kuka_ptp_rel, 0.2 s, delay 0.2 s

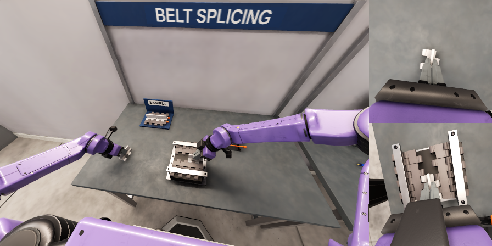R joints 124 21 41 112 130 29 131, 430 -1 935, -1 46 -89, 100 1 0, 5. L joints 86 100 73 125 56 59 0, 422 398 890, 37 -9 -92, -24 -97 0, 5. Torso joints 780. Base. Camera 129 12 1495, 67 10 -73, 15 -99 0

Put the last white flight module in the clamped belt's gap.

R: PTP_REL {A1 0.02, A2 0.03, A3 -0.02, A4 0.05, A5 -0.03, A6 -0.03, A7 0.03}
R: GRIP(30.1)
L: PTP_REL {A1 1.80, A2 1.76, A3 3.14, A4 0.75, A5 4.41, A6 4.65, A7 -9.52}
L: GRIP(0.0)
